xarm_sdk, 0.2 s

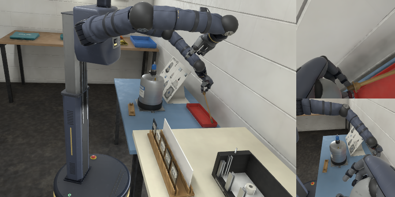R 506 -178 1263, -58 3 -82, 5 100 0, 16, tips 15 25 124, 16 68 126, 6 44 74, -10 40 66, -21 39 60. L 660 337 911, -13 24 -96, -87 -50 0, 1, tips 16 -35 125, 16 -57 125, 7 -45 63, -10 -43 56, -22 -42 51. Base. Camera 495 -1212 1502, -12 90 -42, 98 18 10
right.set_servo_cartesian([506.2, -178.4, 1262.8, -179.8, -35.2, 177.2])
right.set_gripper_position(140)
right.move_thumb(15.1, 25.2, 124.0)
right.move_index(15.6, 68.2, 125.6)
right.move_middle(6.1, 43.9, 74.2)
right.move_ring(-9.6, 40.3, 65.9)
right.move_little(-21.4, 39.0, 59.8)
left.set_servo_cartesian([659.8, 337.2, 910.5, -179.8, 15.8, -60.0])
left.set_gripper_position(5)
left.move_thumb(15.7, -35.3, 124.6)
left.move_index(16.4, -56.6, 125.4)
left.move_middle(6.8, -45.0, 62.7)
left.move_ring(-10.0, -42.8, 56.1)
left.move_little(-22.1, -42.2, 50.7)
base.move(0.0, 0.0, 0.0)

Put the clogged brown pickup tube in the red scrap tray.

right.set_servo_cartesian([506.2, -178.9, 1262.6, -179.8, -35.2, 177.2])
right.set_gripper_position(135)
right.move_thumb(15.2, 25.1, 124.0)
right.move_index(15.7, 67.1, 125.5)
right.move_middle(6.0, 44.0, 74.4)
right.move_ring(-9.6, 40.2, 66.0)
right.move_little(-21.2, 39.0, 59.1)
left.set_servo_cartesian([646.8, 358.8, 883.0, -179.9, 9.9, -60.1])
left.set_gripper_position(0)
left.move_thumb(17.9, -49.8, 120.0)
left.move_index(18.1, -42.2, 119.6)
left.move_middle(6.7, -45.1, 63.3)
left.move_ring(-10.1, -43.0, 56.1)
left.move_little(-21.7, -42.2, 50.6)
